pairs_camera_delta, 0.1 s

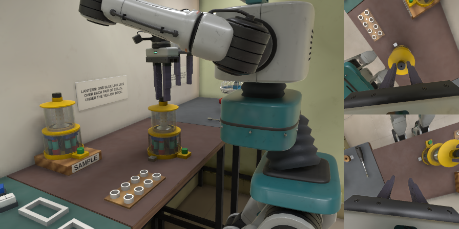R 50 -138 1074, 2 97 25, -81 16 -56, 48. L -32 -62 881, 2 97 25, -61 -18 77, 37. Base. Camera 367, -2 -97 -25

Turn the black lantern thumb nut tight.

R: position x=+0 y=+0 z=+0 | L: rotation rx=-0.6 ry=-25.7 rz=-6.6 | base forward=+0 left=+0 turn_left=+0.0
